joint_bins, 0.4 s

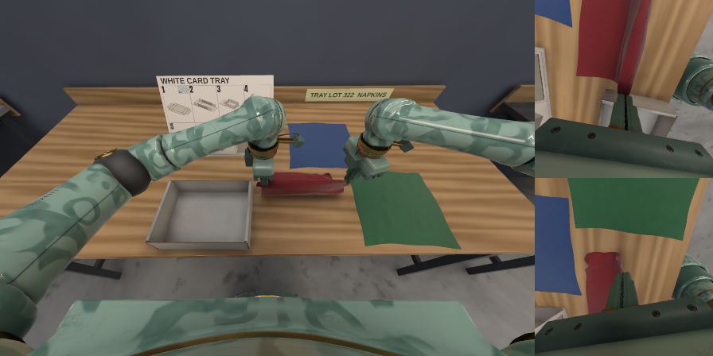R joints 87 53 -92 110 111 -98 161, 446 -245 138, 1 1 -100, -96 -28 -1, 2. L joints 71 12 -71 96 113 -132 35, 435 10 146, 0 0 -100, -100 0 0, 2. Torso joints 344. Base. Head 0 54. Camera 137 0 570, 58 0 -81, 0 -100 0

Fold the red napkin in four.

112 138 122 151 102 141 139 7 109 133 119 151 109 135 140 6 128 128 128 128 128 128
